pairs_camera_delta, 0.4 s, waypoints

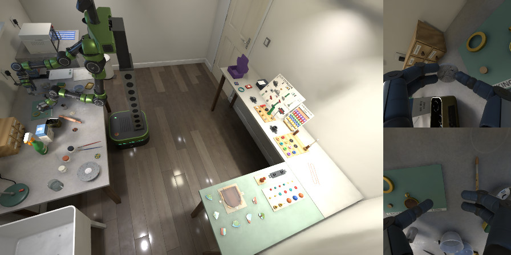R -1458 -321 1552, -13 59 80, -40 -77 50, 47, tips 0 -33 130, 12 32 131, -12 32 131. L -1308 -146 1454, -70 71 -8, -10 2 100, 27, tips 0 23 128, 12 -21 131, -12 -23 132. Base. Camera 1342, 14 -59 -80

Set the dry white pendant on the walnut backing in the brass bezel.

R: position x=+0 y=+0 z=+0 grip=+1 thumb thumb_x=+0 thumb_y=+0 thumb_z=+0 index index_x=+0 index_y=+1 index_z=+0 middle middle_x=+0 middle_y=+1 middle_z=+0 | L: position x=-15 y=-23 z=+31 rotation rx=+28.0 ry=-16.7 rz=-12.1 grip=-15 thumb thumb_x=+0 thumb_y=-12 thumb_z=-6 index index_x=+0 index_y=+10 index_z=-5 middle middle_x=+0 middle_y=+11 middle_z=-5
